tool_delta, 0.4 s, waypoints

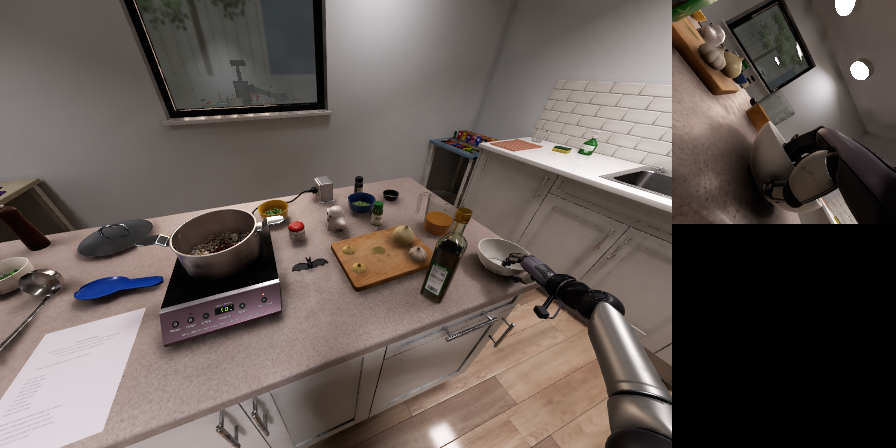R 521 506 467, -4 79 61, -21 -60 77, 27, tips 12 19 104, 18 59 106, 3 58 105, -10 60 102. Base. Head -19 35. Camera 1465, 0 58 81, 100 0 0

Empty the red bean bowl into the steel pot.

R500504488499500500500t500500500i500500500m500500500r499500500 B500501500 E502500
